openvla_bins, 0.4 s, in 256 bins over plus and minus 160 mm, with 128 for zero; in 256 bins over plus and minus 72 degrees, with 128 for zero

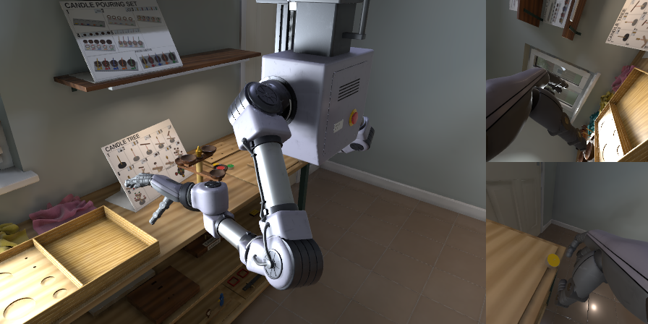R 326 -33 1866, -28 71 65, 64 -36 67, 29, tips 16 16 109, 24 77 110, 5 43 74, -11 40 66, -27 37 60. L -279 113 992, -80 56 22, 51 82 -25, 96, tips 15 12 123, 26 -105 124, 5 -106 125, -16 -106 122, -40 -102 103. Base. Camera 851, 1 -90 -44

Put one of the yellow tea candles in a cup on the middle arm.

128 128 128 128 128 128 78 128 128 128 128 128 128 128 128 128 128 128 128 128 128 128 128 128 128 128 128 128 255 128 128 128 128 128 128 128 128 128 128 128 128 128 128 128 128 93 128
